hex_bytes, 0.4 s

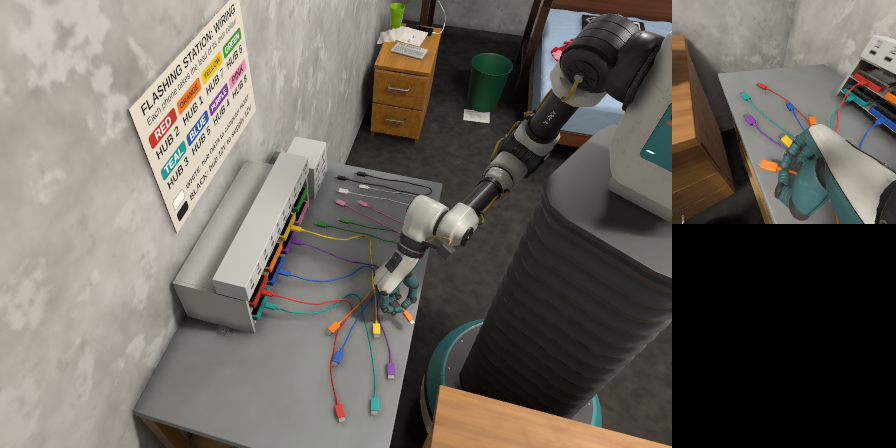R 143 941 551, 24 92 -32, -91 9 -42, 0, tips 16 37 106, 19 50 108, 7 44 63, -10 41 57, -22 41 51. Base. Camera 1768, 0 76 65, 100 0 0

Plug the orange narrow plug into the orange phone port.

7FE80E7F37F480581AFF080080080080080080080080A7F37FF80E7F37FA8107FA800800800
